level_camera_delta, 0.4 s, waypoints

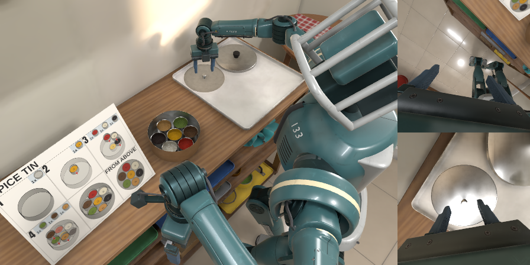R 27 952 1094, 0 100 1, 99 -1 17, 62. L -24 674 257, 0 100 0, 36 0 93, 110. Base. Camera 1006, 0 79 61, 100 0 0

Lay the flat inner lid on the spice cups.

R500509498500500500478 L500500500 B500500500
